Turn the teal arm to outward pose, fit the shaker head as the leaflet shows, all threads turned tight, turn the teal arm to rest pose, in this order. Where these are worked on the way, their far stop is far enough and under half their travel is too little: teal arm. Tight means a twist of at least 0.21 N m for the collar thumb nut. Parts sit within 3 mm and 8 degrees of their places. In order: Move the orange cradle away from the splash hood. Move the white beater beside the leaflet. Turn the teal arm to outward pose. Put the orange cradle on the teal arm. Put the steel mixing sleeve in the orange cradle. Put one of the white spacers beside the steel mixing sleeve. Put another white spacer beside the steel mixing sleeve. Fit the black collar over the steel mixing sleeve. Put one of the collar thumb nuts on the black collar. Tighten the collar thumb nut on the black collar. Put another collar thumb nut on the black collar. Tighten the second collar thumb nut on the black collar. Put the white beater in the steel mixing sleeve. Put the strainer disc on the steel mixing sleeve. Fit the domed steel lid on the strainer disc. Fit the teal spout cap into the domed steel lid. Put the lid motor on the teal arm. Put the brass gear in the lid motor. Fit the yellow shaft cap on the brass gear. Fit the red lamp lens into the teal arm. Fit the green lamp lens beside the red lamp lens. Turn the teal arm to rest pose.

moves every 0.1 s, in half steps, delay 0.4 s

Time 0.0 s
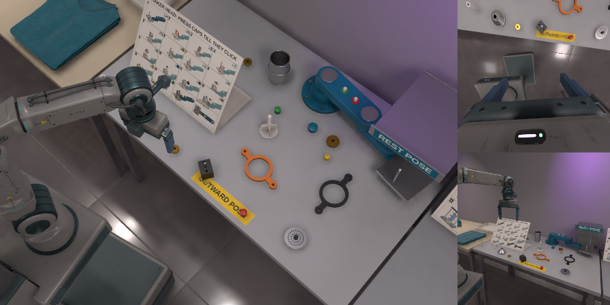C563 R441793412500600500586500450110e359739382

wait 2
R500502500e500492500
Re500484500
Re500476500
Re500472500
Re500466500
Re500464500
Re502462501
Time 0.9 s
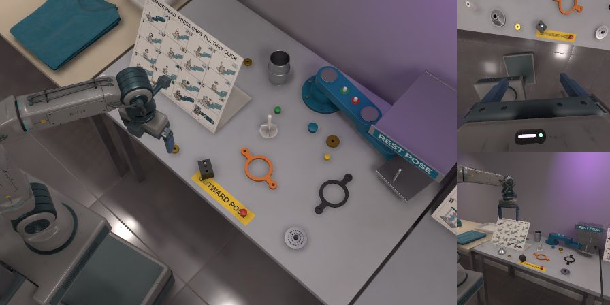C563 R441793412500600500586500450110e359737382

Re502460501
Re503458502
Re503460502
Re503464502
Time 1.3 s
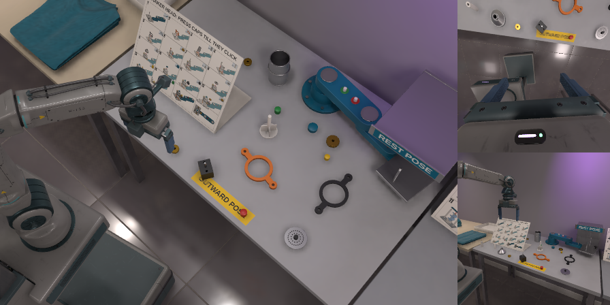C563 R441793412500600500586500450110e359730382

Re503468502
R500498500e503474502
Re502480501
hold
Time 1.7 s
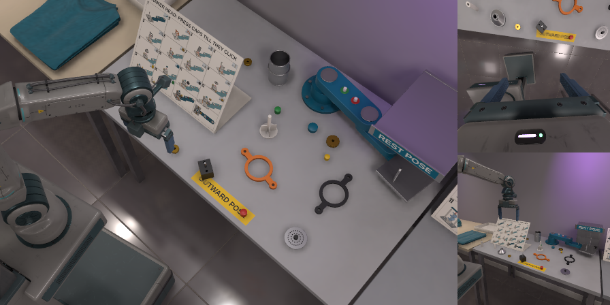C563 R441794412500600500586500450110e360721382

hold
hold
hold
hold
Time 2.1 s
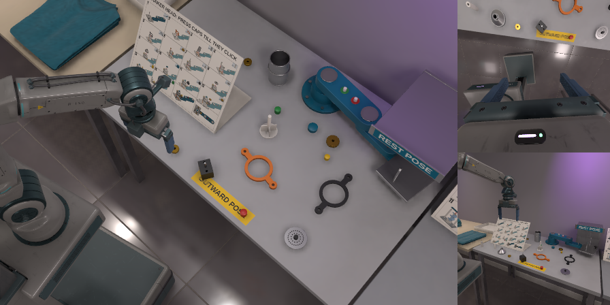C563 R441793412500600500586500450110e361716382

B501500496
B502500489
B503500479
B504500470
B505500462
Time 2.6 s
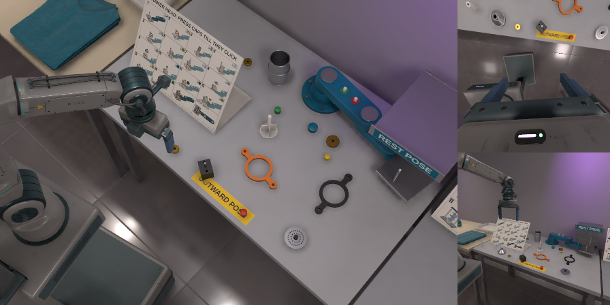C563 R441793412500600500586500450110e361715382

R501500498 B506500455
B507500448
B508500442
B509499436
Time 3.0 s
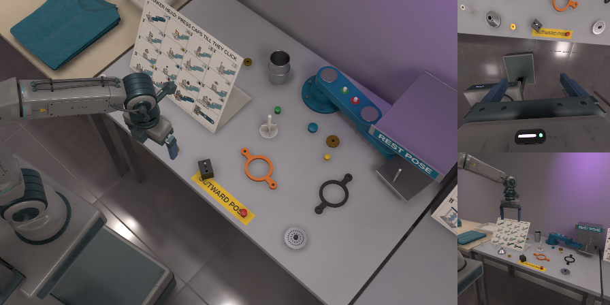C563 R445793407500600500583500444110e362715383

B509499431
B510499426
B511499423
B511499420
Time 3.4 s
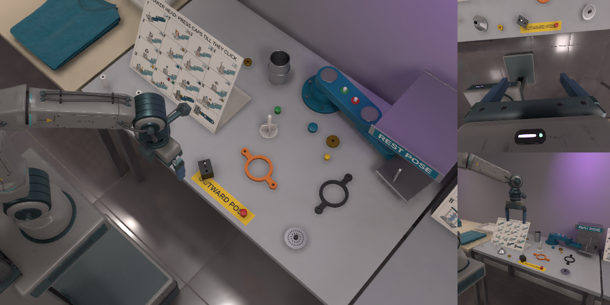C563 R452793394500600500573500432110e366715383

R500500498 B511499418
B512499416
B512499415
B512499416
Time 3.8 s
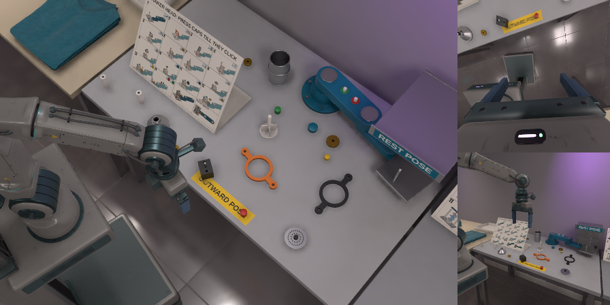C563 R457793377500600500558500419110e371715382

B511499417
B511499420
B511499422
B510499427
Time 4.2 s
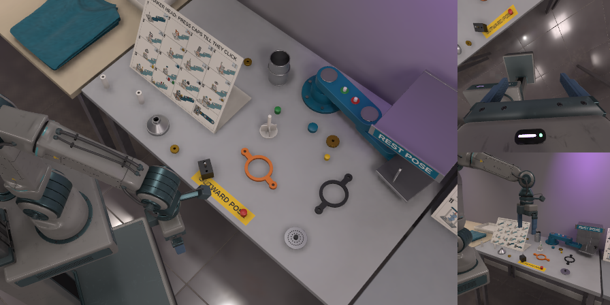C563 R458793350500600500534500406110e377715380

B509499431
B509499437
R501498502 B508499443
B507499450
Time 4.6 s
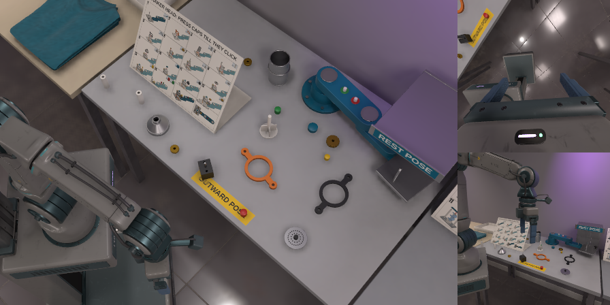C563 R454793329500600500510500401110e382715377

B506499457
B505499464
B504499472
B503500480
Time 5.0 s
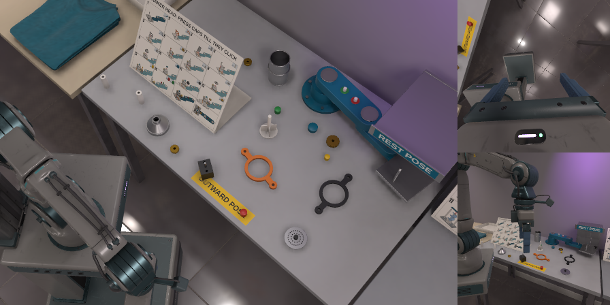C563 R448793314500600500494500400110e385715373

B502500488
R501500502 B502500495
B510500499
B524500500
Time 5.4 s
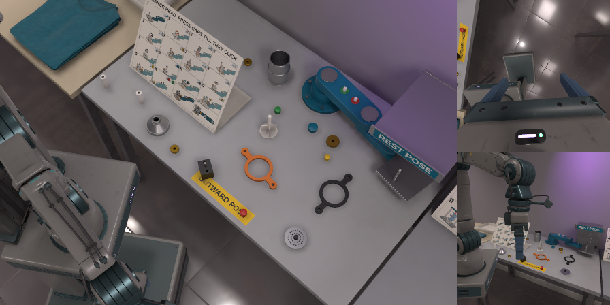C563 R442793306500600500483500402110e387715371

B538500502
B549500503
B556500503
B559500502
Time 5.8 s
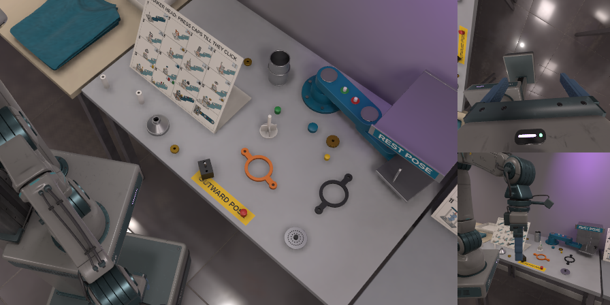C563 R443793303501600500480500402110e388715370

B557500502
B551500501
B540500500
B527500500
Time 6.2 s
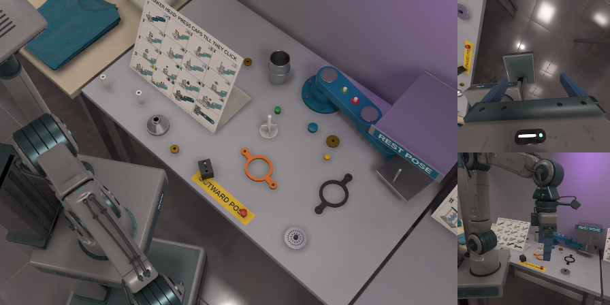C563 R465793299500600500480500402110e408715366

B512500501
B503500504
B501500510
B503500520
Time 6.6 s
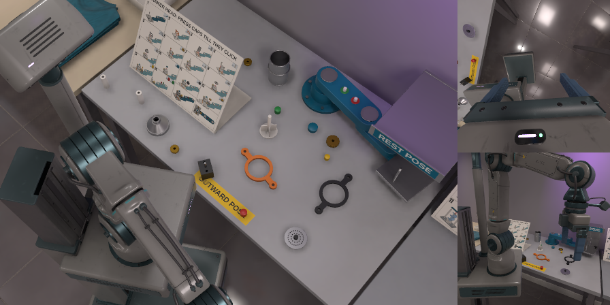C563 R485793295500600500480500402110e429715362

B505500531
R501500502 B507500541
B508500550
B510501558
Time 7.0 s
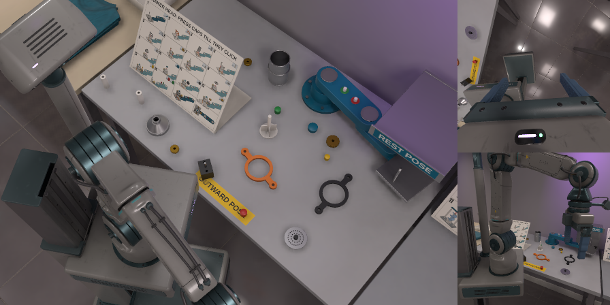C563 R488793296500600500483500402110e433715361

R501500502 B511501565
B512501570
B512501575
R500500500 B513501579
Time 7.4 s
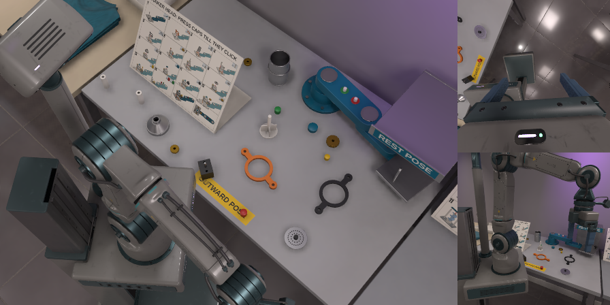C563 R500793306500600500495500400110e436715363

B514501582
B514501584
B514501584
B514501583
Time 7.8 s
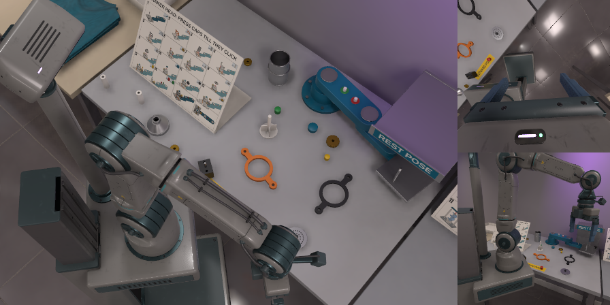C563 R515793322500600500513500401110e441715367

B513501581
B513501578
B512501573
B511501567
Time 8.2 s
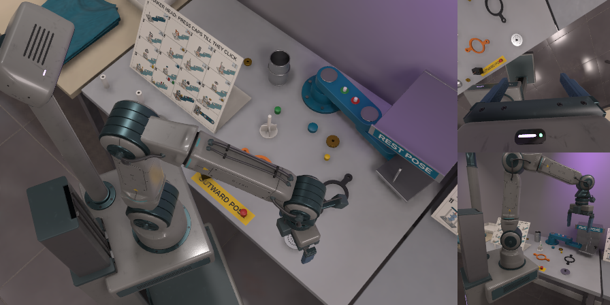C563 R529793347500600500537500407110e447715373

B510501560
B509501552
B508501544
B506501536
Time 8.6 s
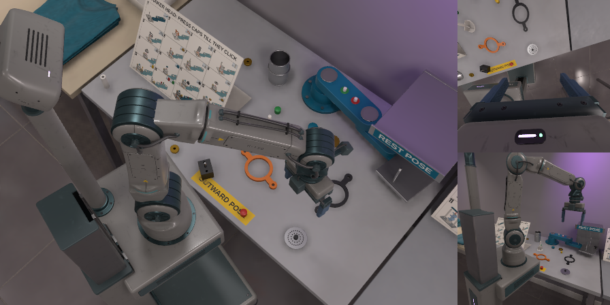C563 R537793376500600500559500420110e451715380

B504501526
R501500498 B503501516
R501500496 B502501507
hold
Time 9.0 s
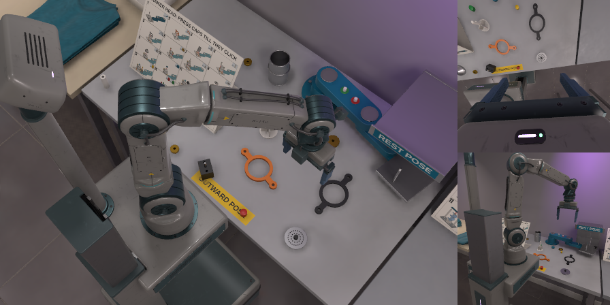C563 R538793394500600500571500429110e452715385

hold
hold
hold
B500500500 E501501
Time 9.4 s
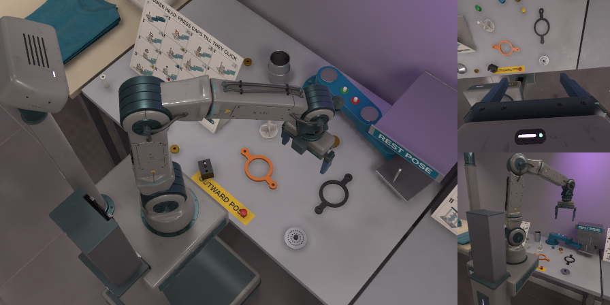C563 R538793399500600500574500433110e453715387

E513516
E535540
E554563
E559568
E545552
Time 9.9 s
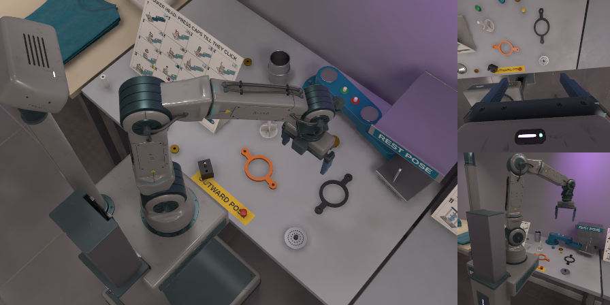C563 R538793399500600500574500433110e453715387

hold
hold
hold
hold
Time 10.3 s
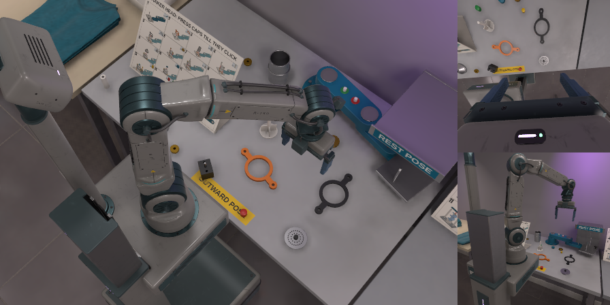C563 R538793399500600500574500433110e453715387

hold
hold
R499486502500502500500
R498476503500504500500
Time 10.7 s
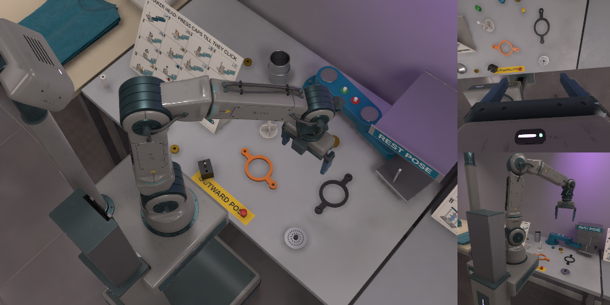C563 R538793399500600500574500433110e453715387

R493488510500512500500
R488512518500520500500
R483542527500528500500
R479564532500532500500
R478576534500536500500
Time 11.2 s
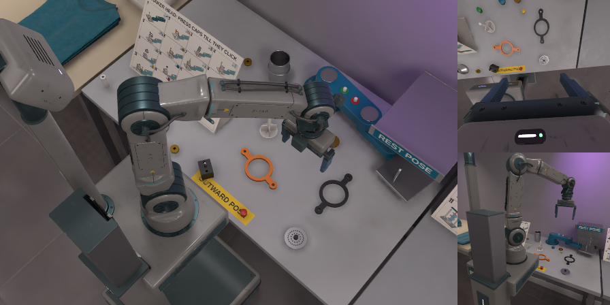C563 R537790400501600500572500431110e452715387

R478578534500538500500
R478576534500538500500
R478576534500536500500
R477578535500536500500
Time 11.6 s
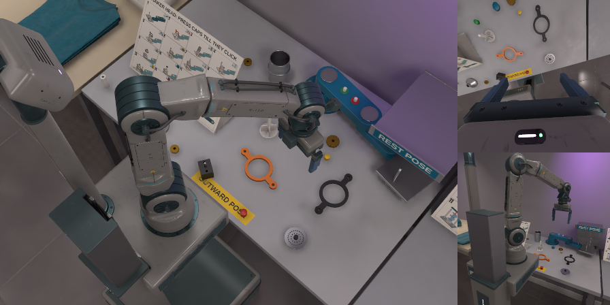C563 R533801405500600500555500417110e451715387

R477578535500538500500
R478578534500538500500
R478578534500536500500
R478576534501536498500
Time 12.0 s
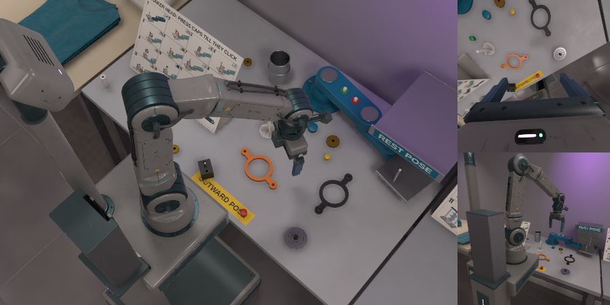C563 R529817413500600499530499405110e455716389

R477576535501538498500
R477576535500538500500
R480578535500536500500
R480578535501536498500
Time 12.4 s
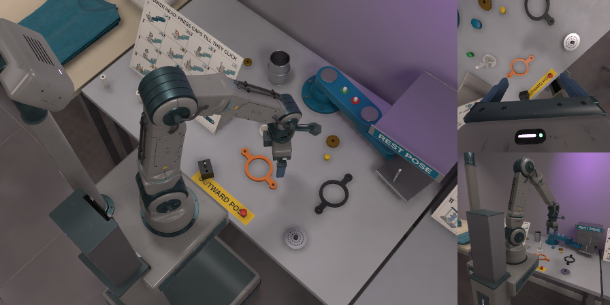C563 R524835420500600499502499400110e463717393

R478578534501538498500
R478578534500538500500
R479578532500536500500
R484574525501528498500
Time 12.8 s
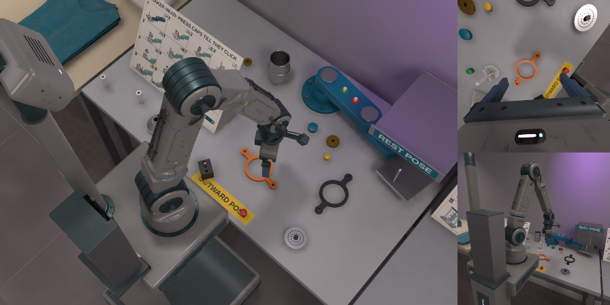C563 R519852428500600499475499403110e474720401

R487568516501518498500
R494552506500510500500
R499534502
R500516500
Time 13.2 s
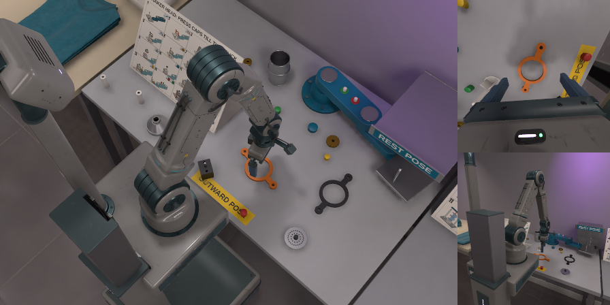C563 R514869435500600499449499414110e485727414

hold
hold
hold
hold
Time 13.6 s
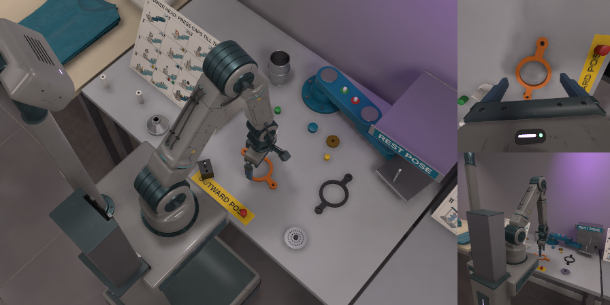C563 R513879436500600499444499417110e493735423

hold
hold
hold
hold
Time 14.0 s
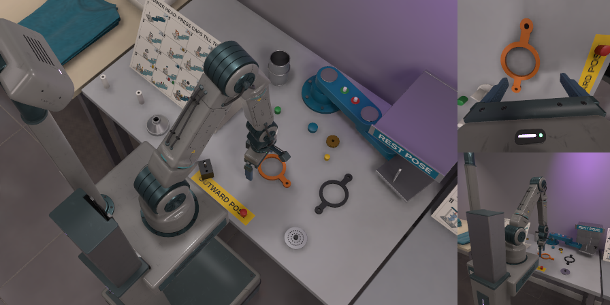C563 R513879436500600499444500417110e494735423

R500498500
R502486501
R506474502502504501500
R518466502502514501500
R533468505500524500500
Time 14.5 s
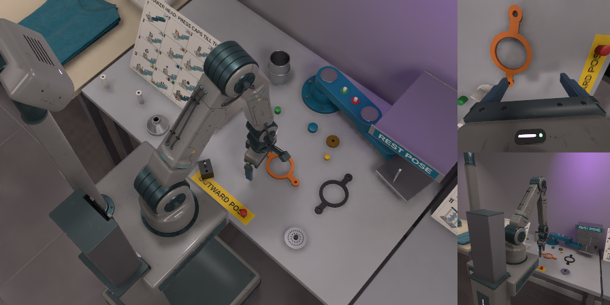C563 R513879436500600500444500417110e494735423

R542482506500530500500
R543500507500530500500
R538520503500526500500
R528532504500522500500
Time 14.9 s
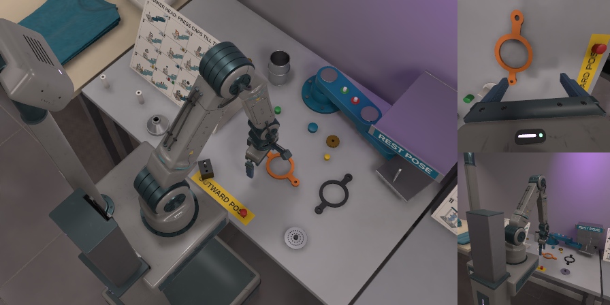C563 R515874436500600500440500420110e491732420

R518532502
R507524500500504500500
R502514501
hold
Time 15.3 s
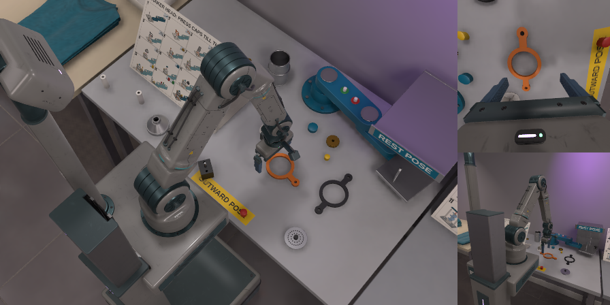C563 R524873438500600500425500434110e493734421

hold
hold
hold
R510510499
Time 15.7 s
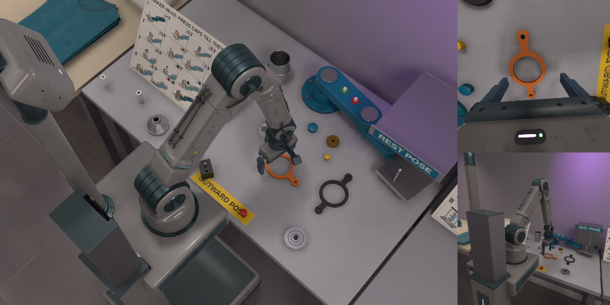C563 R526879438499600500421500439110e498738423

R519520500499500497500
R521534501
R515540503
R509536501
R504524500
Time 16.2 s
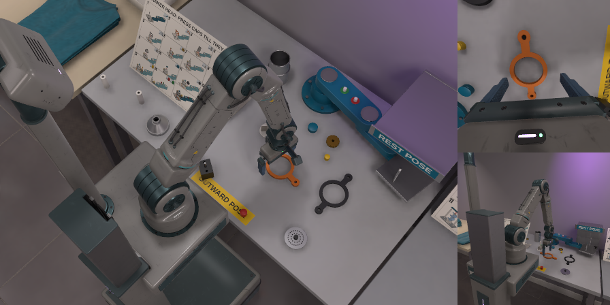C563 R527880438500600500421500439110e499739424

R500512500
hold
hold
R501500498500500500460
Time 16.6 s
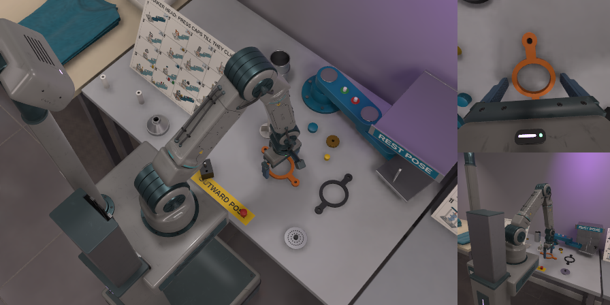C563 R530888439500600500421500439110e504745427

R501500498500500500460
R500500500500500500460
R500500500500500500490
R500500500500500500490
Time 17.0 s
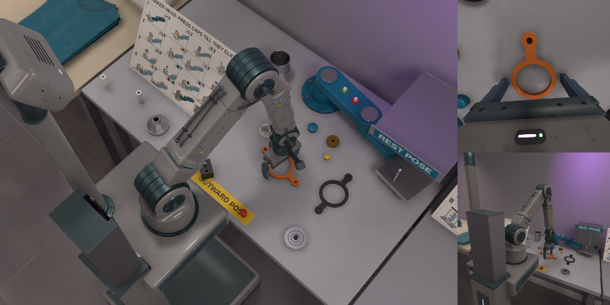C563 R530889439501600500421500439110e505746427

R500500500500500500490
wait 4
R500490500
R501478498
R505462492500498500500
R513454480500494500500
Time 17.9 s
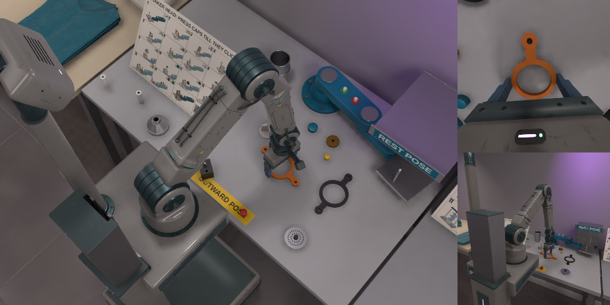C563 R530889438500600500421500439092e505746427

R532464458500488500500
R549480439499480502500
R562492423499476502500e538502430
R566496416500476500500e541506422
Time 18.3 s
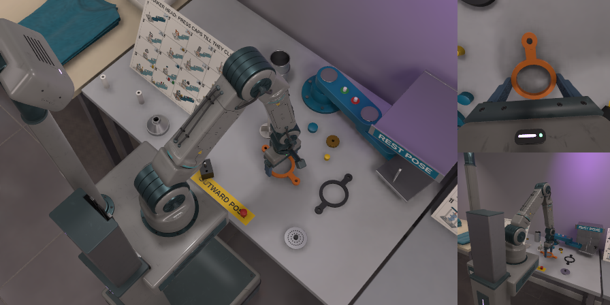C563 R530884438501600500422500438092e503743425

R565498414500476500500e538510427
R564500415500476500500e533514431
R567500415500476500500e530516431
R567498415500474500500e527518432
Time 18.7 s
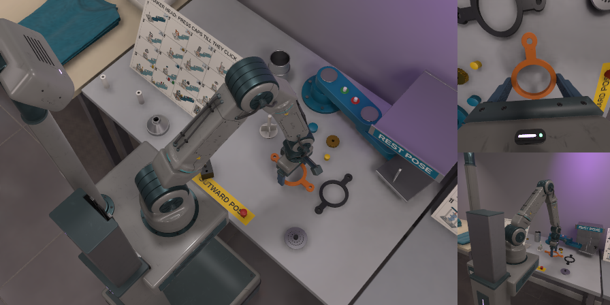C563 R540879426500600500430500428092e506740414

R567498415500474500500e525520433
R567498415500476500500e523524434
R567498415500476500500
R566498416501474498500
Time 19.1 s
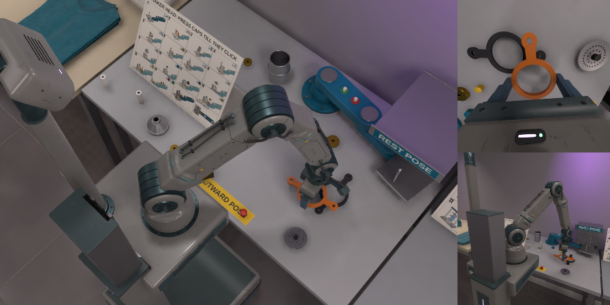C563 R553879410500600500443500418092e514743398

R562502419501476498500
R558506425500478500500
R544522443498484499500
R529536466498490499500
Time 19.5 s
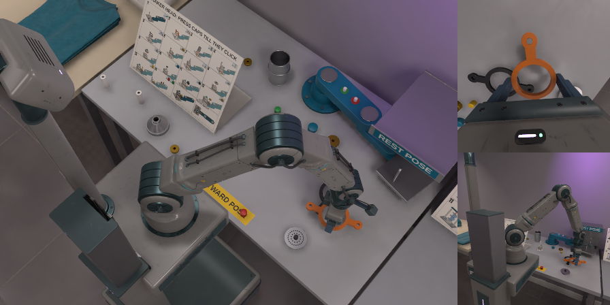C563 R570879389500600500461500408092e519748384

R513538484
R503530495500498500500
R500522500
R499516502
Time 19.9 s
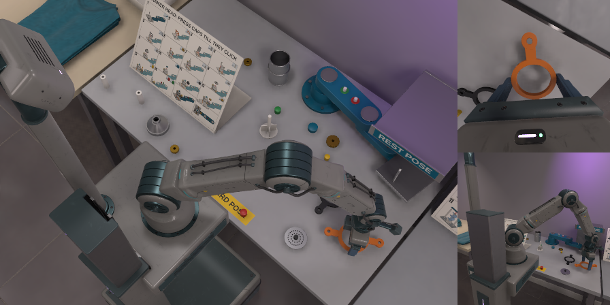C563 R582881374500600500477500403092e524756372

R499510502
hold
hold
R500500500
